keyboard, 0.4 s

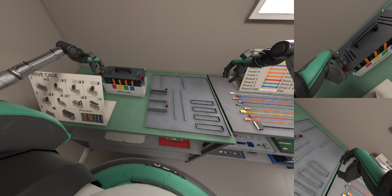R 433 335 418, 1 100 -1, 2 1 100, 28, tips 15 25 124, 24 68 125, 7 68 126, -10 40 66, -21 39 60. L -313 385 540, -2 100 0, -26 -1 -96, 25, tips 15 -27 124, 23 -67 125, 7 -66 125, -10 -40 63, -21 -39 59. Base. Head 17 49. Camera 571, -1 77 64, 100 1 0

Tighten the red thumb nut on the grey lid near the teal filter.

L> a2 w1 q48 x10 thumb 0 -5 0 index 0 5 0 middle 0 5 0 ring 0 0 2 little 0 0 1
